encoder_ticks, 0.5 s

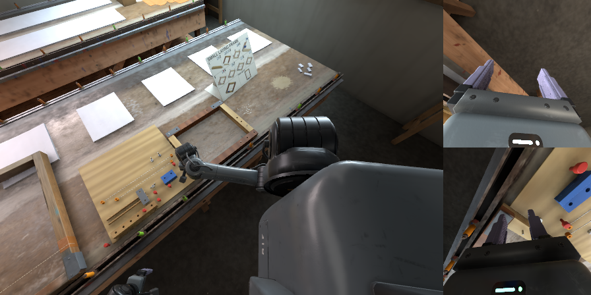R joints -10 7 3 106 48 -100 34, 349 -361 852, 0 0 -100, 99 11 0, 45. L joints 8 -2 -15 77 -7 -86 22, 463 128 783, 0 0 -100, 0 100 0, 94. Torso joints 537. Base. Head -83 60. Camera 168 -66 1653, 6 -49 -87, -99 -12 0
1940,2132,2087,3256,2595,905,2436,45,2145,2029,1880,2926,1968,1072,2297,94,537,0,0,2048,1102,2734

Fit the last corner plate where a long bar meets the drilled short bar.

2009,2092,2092,3198,2362,925,2085,45,2145,2028,1880,2926,1968,1072,2297,94,537,0,0,2048,1102,2734
